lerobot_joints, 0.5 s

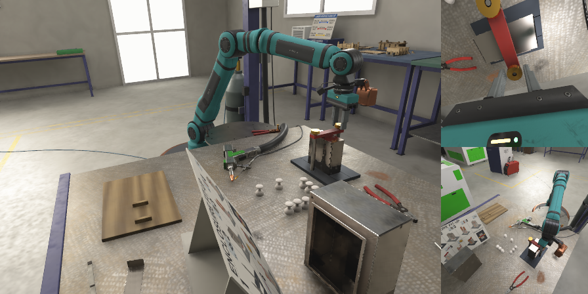R joints -25 27 72 0 80 -67, 840 368 176, 0 0 -100, -100 -4 0, 37. Camera 1716 -324 562, -88 24 -40, 28 96 -5
{"j1.pos": -25.3, "j2.pos": 27.0, "j3.pos": 72.4, "j4.pos": -0.1, "j5.pos": 80.4, "j6.pos": -66.9, "grip.pos": 34}

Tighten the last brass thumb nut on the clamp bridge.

{"j1.pos": -25.3, "j2.pos": 27.0, "j3.pos": 72.4, "j4.pos": -0.1, "j5.pos": 80.4, "j6.pos": -141.6, "grip.pos": 34}
